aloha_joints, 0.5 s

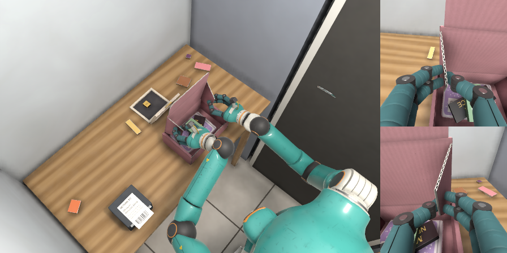R joints 24 26 2 116 11 -52 107, 601 -291 954, 96 5 -28, 5 -100 0, 0, tips 0 -9 145, 12 8 147, -12 5 145. L joints 73 3 -46 87 -4 -96 155, 588 -93 983, 83 3 -56, 5 -100 2, 0, tips 0 8 145, 12 -8 147, -12 -5 146. Torso joints 463. Base. Camera 199 283 2023, 31 -35 -88, -71 -70 3
[1.270, 0.058, -0.807, 1.522, -0.078, -1.682, 2.711, 0.00, 0.000, 0.008, 0.145, 0.012, -0.008, 0.147, -0.012, -0.005, 0.146, 0.411, 0.448, 0.028, 2.031, 0.193, -0.902, 1.861, 0.00, 0.000, -0.009, 0.145, 0.012, 0.008, 0.147, -0.012, 0.005, 0.145, 0.463, 0.000, 0.000, 0.000]

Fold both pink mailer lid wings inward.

[1.065, 0.025, -0.909, 1.607, -0.436, -1.581, 2.749, 0.00, 0.000, -0.008, 0.137, 0.012, 0.005, 0.140, -0.012, 0.003, 0.142, 0.253, 0.334, 0.024, 1.967, 0.065, -0.479, 1.833, 0.00, 0.000, 0.005, 0.137, 0.012, -0.005, 0.140, -0.012, -0.002, 0.142, 0.464, 0.000, 0.000, 0.000]
